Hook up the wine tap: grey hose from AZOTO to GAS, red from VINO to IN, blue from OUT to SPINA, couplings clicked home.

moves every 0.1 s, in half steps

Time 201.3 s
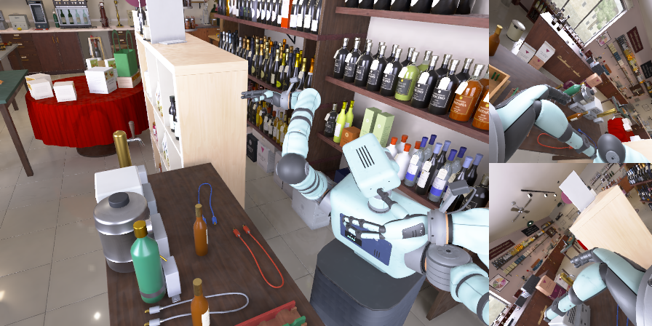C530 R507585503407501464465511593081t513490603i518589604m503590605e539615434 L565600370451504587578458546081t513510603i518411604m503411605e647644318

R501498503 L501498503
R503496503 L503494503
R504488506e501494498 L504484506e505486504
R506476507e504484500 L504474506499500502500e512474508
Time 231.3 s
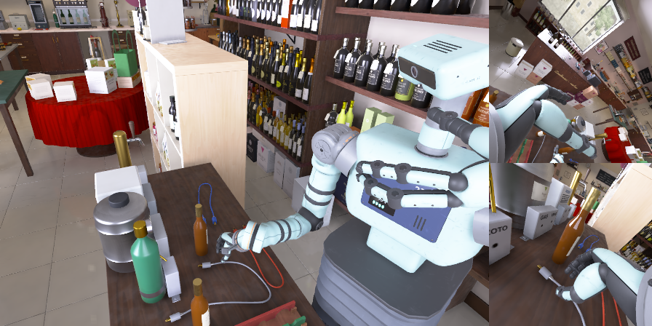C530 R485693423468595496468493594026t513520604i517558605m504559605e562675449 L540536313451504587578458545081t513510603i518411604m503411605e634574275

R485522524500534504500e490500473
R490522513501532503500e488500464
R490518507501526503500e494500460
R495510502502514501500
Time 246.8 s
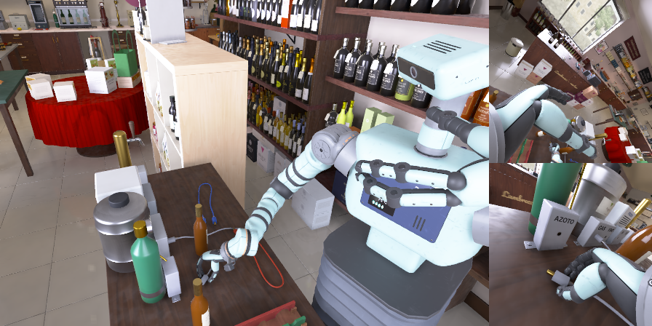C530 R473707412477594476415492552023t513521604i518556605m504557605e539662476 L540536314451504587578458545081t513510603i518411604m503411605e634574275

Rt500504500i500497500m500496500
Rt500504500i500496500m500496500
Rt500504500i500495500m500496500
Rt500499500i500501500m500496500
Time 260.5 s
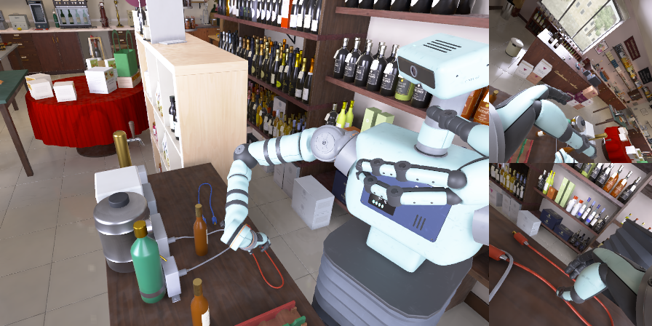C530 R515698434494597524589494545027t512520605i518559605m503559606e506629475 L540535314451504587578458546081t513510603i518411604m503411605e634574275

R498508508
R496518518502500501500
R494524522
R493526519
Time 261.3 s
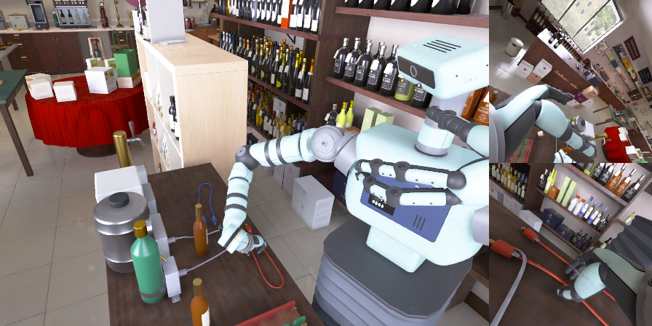C530 R512707440494597525589494545022t512523605i518557605m503557606e507631477 L540535314451504587578458545081t513510603i518411604m503411605e634574275

Rt500506500i500496500m500494500
Rt500505500i500496500m500494500
R499502502t500505500i500496500m500494500
Rt500505500i500495500m500494500
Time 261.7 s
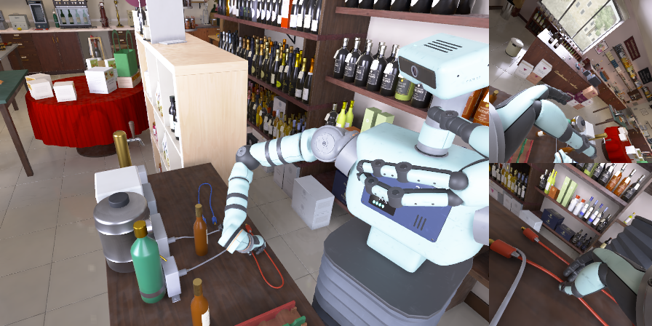C530 R513707440494597525589493545010t512530605i518552605m503551606e507631477 L540535314451504587578458545081t513510603i518411604m503411605e634574275

Rt500505500i500495500m500494500
Rt500506500i500495500m500494500
Rt500506500i500495500m500494500
Rt500507500i500495500m500494500
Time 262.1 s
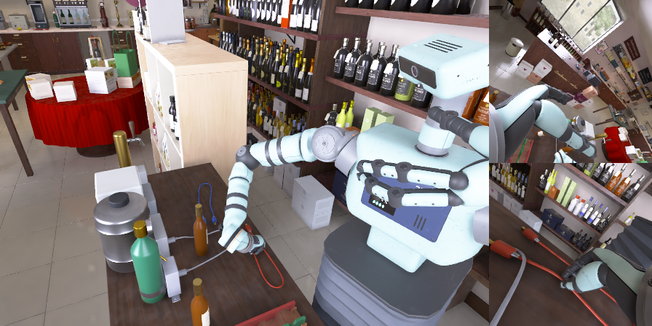C530 R513706440494597525589493545000t512534605i518547606m503547606e507631477 L540535314451504587578458545081t513510603i518411604m503411605e634574275

Rt500507499i500494500m500494500
Ri500494499m500493499
Ri500494498m500492498
Rt501510498i500496499m501496498
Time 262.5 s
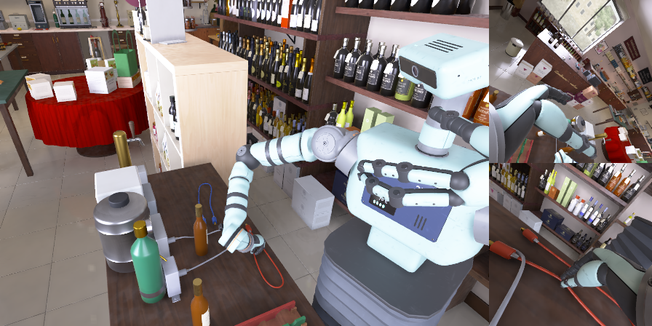C530 R513706440495597525589493545000t512535606i518542606m503545607e507630477 L540535314451504587578458545081t513510603i518411604m503411605e634574275

Rt502516495i499493497m501494497
R498504499t503522492i498491496m501493496
R502504490t503522491i498490495m500492496
R508504477
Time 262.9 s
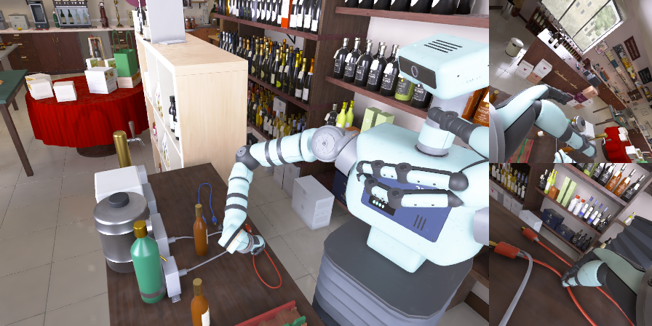C530 R513706439494597525589494545000t511537605i516542605m503545606e507631476 L540536314451504587578458545081t513510603i518411604m503411605e634574275

R516502465t504521492
R519502458
R520502456
R518502456
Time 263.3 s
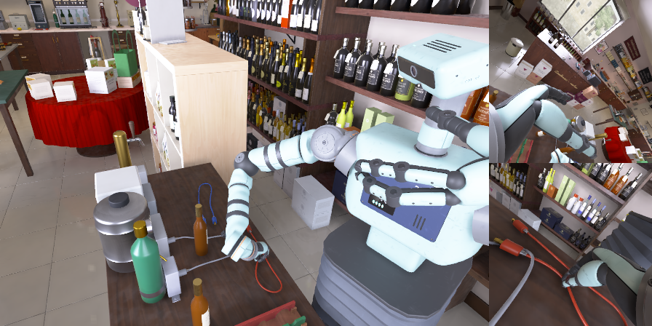C530 R516706430494597525589494545000t510537605i515542605m502545606e506634470 L540535314451504587578458545081t513510603i518411604m503411605e634574275

R519502458
R519502458e502526468
R517502457e503526466
R517502457e502522463
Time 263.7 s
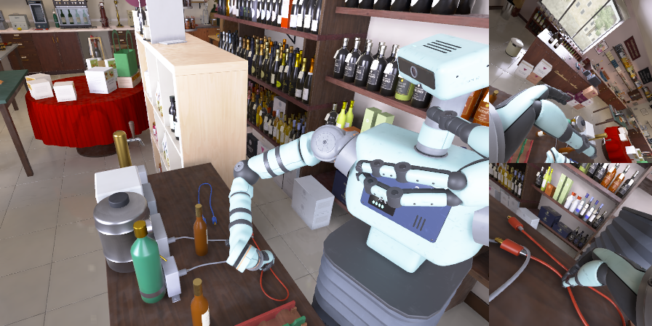C530 R520706421494597525589494545000t510537605i515542605m502545606e506639463 L540536314451504587578458545081t513510603i518411604m503411605e634574275

R518502462
R515502467
R510502478
hold
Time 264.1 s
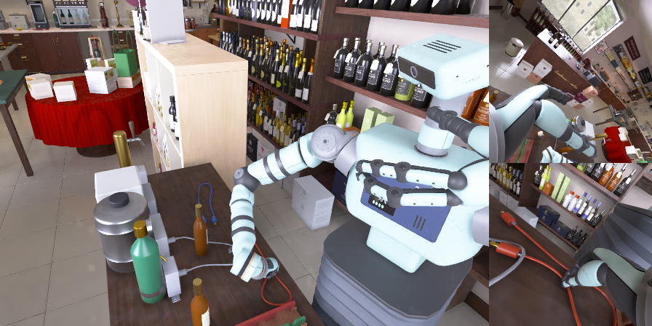C530 R522706414494597525589494545000t510537605i515541605m502545606e506642457 L540535314451504587578458545081t513510603i518411604m503411605e634574275

hold
hold
Rt505519493i501490496m502493497
R503500499t504507497i502498499m501499498
Rt503491500i502511501m501509500
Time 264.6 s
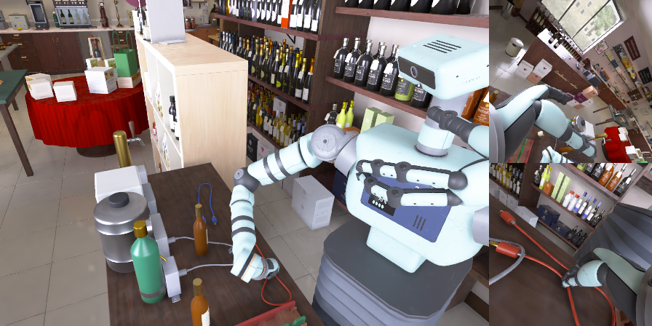C530 R522706414494597525589494545000t511537605i516542605m503545606e506642457 L540535314451504587578458545081t513510603i518411604m503411605e634574275

R502496501t502485500i502516501m500513500
R503484499t503485499i501516501m500513500
R505470494500498500500t500488499i501513499m501508499
R511454490503490503500i500504500m501503500
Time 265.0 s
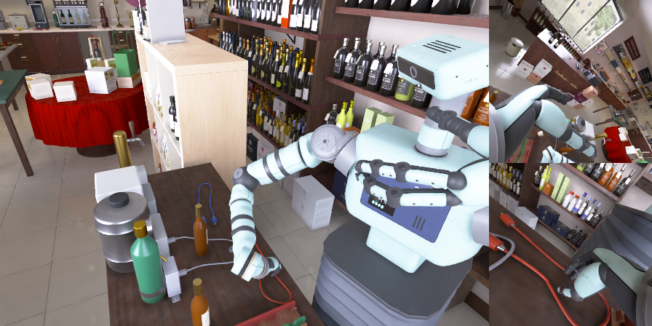C530 R523703413494597525589494546023t513523604i518558606m503558605e505640457 L540535314451504587578458545081t513510603i518411604m503411605e634574275

R517442488505482504500e472466470
R519438487509476504500e465458455
R518442491511470505500i500499500e466452445
R511456494511468505500e473456444
